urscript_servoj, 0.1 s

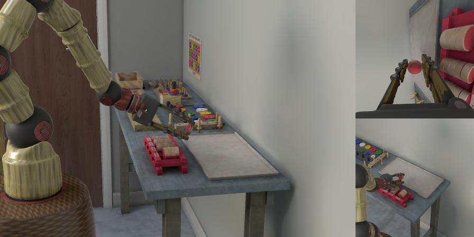R joints -22 -30 61 115 -115 43 54, 545 24 113, 83 -33 -45, -42 14 -89, 39. Torso joints 81. Base. Camera -275 -1408 600, 47 84 -27, 88 -48 1
servoj([-0.3853, -0.5210, 1.0592, 2.0066, -2.0021, 0.7505, 0.9428])
rq_move(179)
set_torso([0.081])
set_base([0.000, 0.000, 0.0000])

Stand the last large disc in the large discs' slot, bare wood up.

servoj([-0.4374, -0.5369, 1.0842, 2.1260, -2.1522, 0.9454, 0.6701])
rq_move(197)
set_torso([0.086])
